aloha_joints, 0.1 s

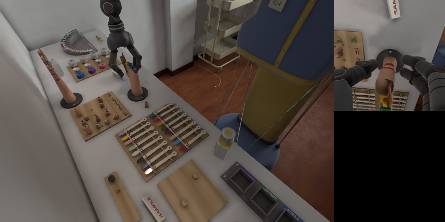R joints 119 58 -126 118 -66 11 -38, 669 -352 894, 4 14 -99, -100 -8 -5, 47, tips 0 -35 177, 15 34 178, -15 34 178. Torso joints 615. Base. Camera 853 332 1365, -32 -58 -75, -85 53 -5
[2.085, 1.014, -2.193, 2.052, -1.157, 0.195, -0.658, 0.31, 0.000, -0.035, 0.177, 0.015, 0.034, 0.178, -0.015, 0.034, 0.178, 0.615, 0.000, 0.000, 0.000]

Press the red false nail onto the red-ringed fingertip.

[2.003, 1.059, -2.118, 2.018, -1.131, 0.254, -0.701, 0.31, 0.000, -0.035, 0.177, 0.015, 0.034, 0.178, -0.015, 0.033, 0.178, 0.614, 0.000, 0.000, 0.001]
